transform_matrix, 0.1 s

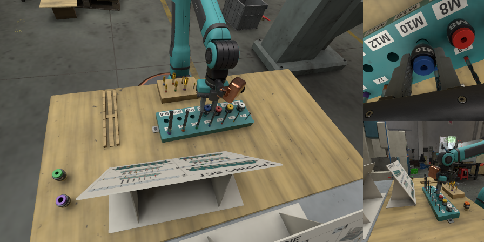R 431 -94 71, 14 -7 -99, 42 91 0, 31. Camera 751 -438 627, -46 33 -83, 45 89 11
matrix: -0.895 0.422 0.143 0.431 0.416 0.907 -0.067 -0.094 -0.158 -0.001 -0.987 0.071; gripper: 0.031

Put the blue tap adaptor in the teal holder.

matrix: -0.895 0.422 0.143 0.431 0.416 0.907 -0.067 -0.094 -0.158 -0.001 -0.987 0.063; gripper: 0.000
